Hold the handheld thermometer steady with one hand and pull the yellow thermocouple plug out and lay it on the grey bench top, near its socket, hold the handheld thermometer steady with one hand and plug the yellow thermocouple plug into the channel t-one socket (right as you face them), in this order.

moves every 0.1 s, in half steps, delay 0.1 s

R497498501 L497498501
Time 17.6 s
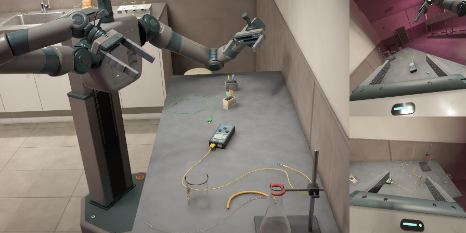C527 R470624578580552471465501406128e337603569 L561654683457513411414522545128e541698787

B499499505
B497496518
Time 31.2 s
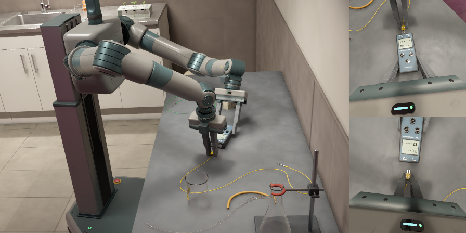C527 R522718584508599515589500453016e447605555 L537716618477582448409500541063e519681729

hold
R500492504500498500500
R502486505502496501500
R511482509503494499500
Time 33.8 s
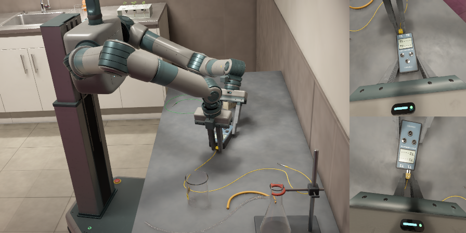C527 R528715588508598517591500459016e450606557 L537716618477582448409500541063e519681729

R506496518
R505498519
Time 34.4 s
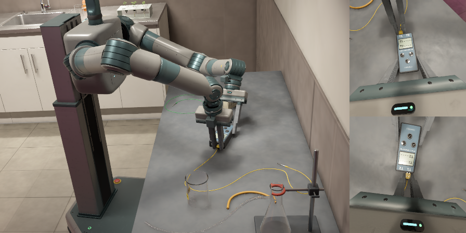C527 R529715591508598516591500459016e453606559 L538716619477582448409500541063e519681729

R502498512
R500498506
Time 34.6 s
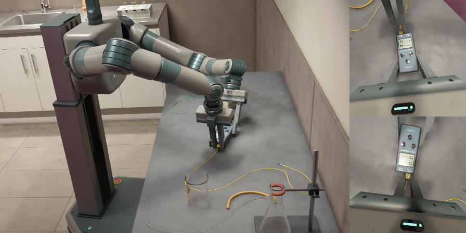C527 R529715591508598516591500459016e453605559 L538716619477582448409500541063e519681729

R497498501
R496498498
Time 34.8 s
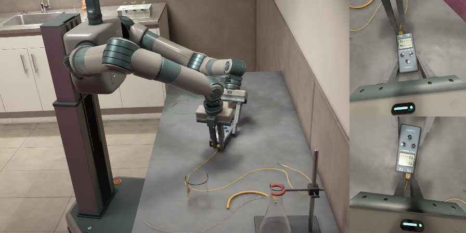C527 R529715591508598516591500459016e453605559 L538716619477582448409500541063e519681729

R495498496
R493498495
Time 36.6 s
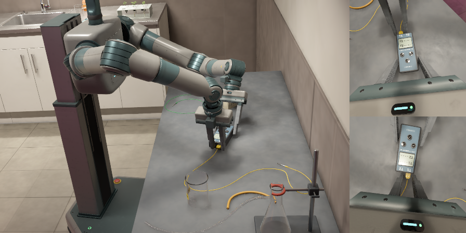C527 R529715590508598518591500459024e452606558 L537716618477582448409500541072e519681729

R498498504500500500511 L497496501500500500519
R497492501 L500494506
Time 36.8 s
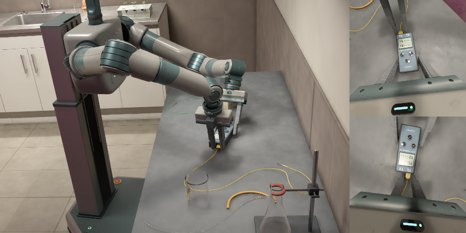C527 R529715590508598518591500459025e452606558 L537716618477582448409500541072e519681729

R496482498503500499500 L503488514
R494462493509500495500 L509472530
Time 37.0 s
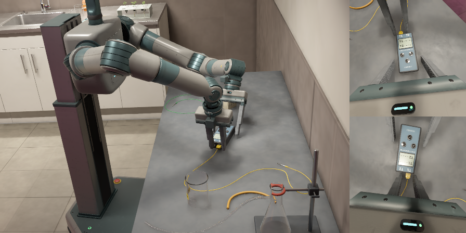C527 R528715590508598518591500459036e452606558 L537716618476582448409500541091e519681729

R491438485516500492500 L518452544
R487416475524500490500e430498465 L525430560
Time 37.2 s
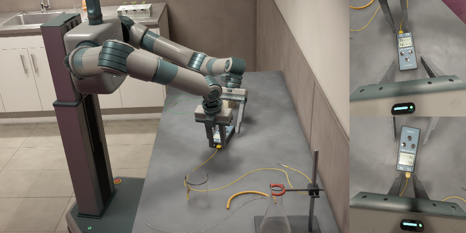C527 R528712589509598520591500459036e450606557 L538714621477582448409500541091e520681730

R483396467529500488500e418498462 L530414573
R481392462531500487500 L532410580500500500500
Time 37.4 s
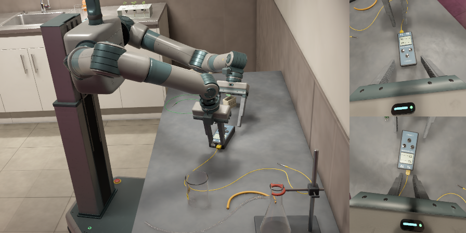C527 R527705587512596527591500459036e444606554 L541708625477582448409500541091e522679733

R479394461530500486500 L534410581
R481412466524500488500 L526428567
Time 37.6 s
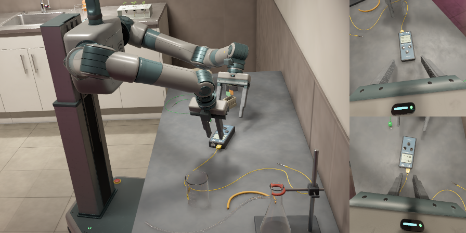C527 R526697584516593535591500459036e437605551 L543701631477582448409500541091e524676738

R486438477518498492500 L519448549
R492462488 L510470528
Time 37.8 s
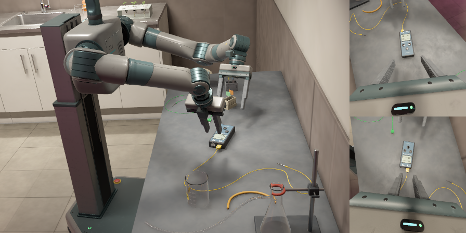C527 R524690581519589541591499459036e430607548 L546695637477582448409500541091e526673742

R496482494505500498500
L501492507
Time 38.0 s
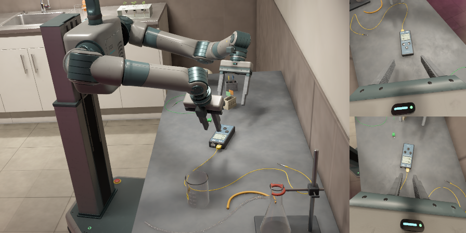C527 R524687580519588544592500460036e428607547 L546693639477582448409500541091e527671744

hold
L497496503
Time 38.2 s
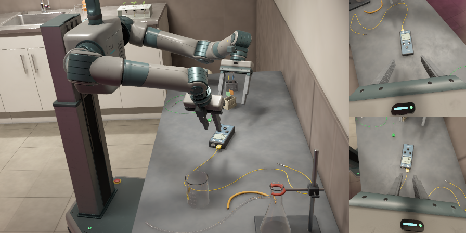C527 R524687580520588544591500459036e427608547 L547693639477582448409500541091e527671744

hold
hold
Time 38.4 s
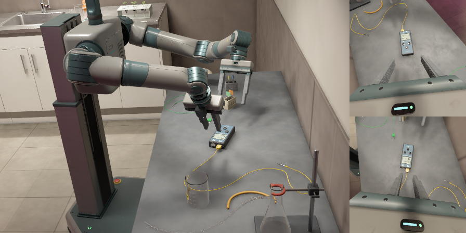C527 R524687580520588544591500459036e427608547 L547693639477582448409500541091e527671744

hold
hold
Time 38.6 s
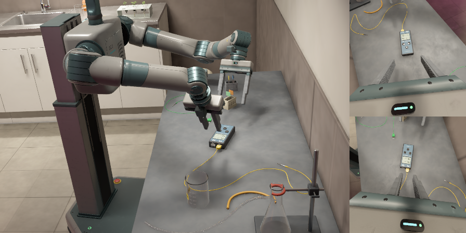C527 R524687580520588544591500459036e427608546 L547693639477582448409500541091e527671744

hold
hold
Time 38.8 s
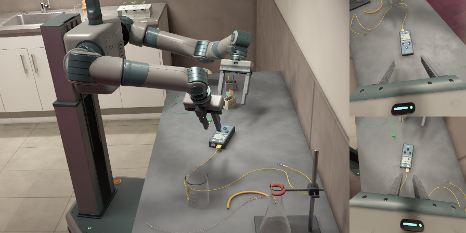C527 R524687579520588544591500459036e427608547 L547693639477582448409500541091e527671744

hold
hold
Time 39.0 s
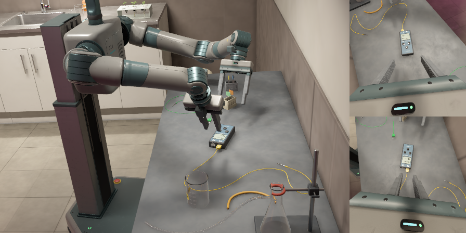C527 R524687579520588544591500459036e427608547 L547693639477582448409500541091e527671744

done
